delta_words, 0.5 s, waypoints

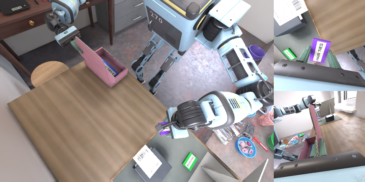R -202 537 479, 74 18 -64, -66 9 -74, 3. L 223 570 112, 1 100 -1, -12 1 99, 53. Base. Camera 1448, 13 89 44, 99 -15 0

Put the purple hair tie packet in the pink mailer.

R right 0 tipaway 0 close 3 L left 99 away 158 ccw 23 close 6 B500500500
